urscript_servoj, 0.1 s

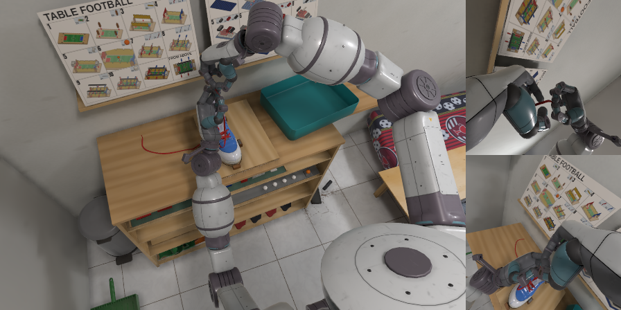R joints 139 24 -74 87 87 -79 34, 792 78 1206, -4 8 -100, 84 55 1, 0, tips 24 49 133, 28 65 136, 9 56 78. L joints 61 3 -9 104 133 -21 25, 786 67 1181, -11 -51 86, -99 1 -12, 3, tips 24 -41 133, 27 -76 136, 9 -54 92. Torso joints 316. Base. Camera 176 271 1826, 51 -20 -84, -37 -93 0
servoj([2.4332, 0.4264, -1.2882, 1.5125, 1.5129, -1.3735, 0.5888]) # right
rq_move(255) # right
set_thumb([0.024, 0.049, 0.133]) # right
set_index([0.028, 0.065, 0.136]) # right
set_middle([0.009, 0.056, 0.078]) # right
servoj([1.0730, 0.0498, -0.1488, 1.8124, 2.3139, -0.3688, 0.4330]) # left
rq_move(248) # left
set_thumb([0.024, -0.041, 0.133]) # left
set_index([0.027, -0.076, 0.136]) # left
set_middle([0.009, -0.054, 0.092]) # left
set_torso([0.316])
set_base([0.000, 0.000, 0.0000])

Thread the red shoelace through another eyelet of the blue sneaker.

set_thumb([0.025, 0.060, 0.127]) # right
set_index([0.030, 0.055, 0.130]) # right
set_middle([0.009, 0.056, 0.079]) # right
rq_move(247) # left
set_index([0.027, -0.076, 0.135]) # left
set_middle([0.009, -0.054, 0.093]) # left
set_base([0.000, 0.000, 0.0001])
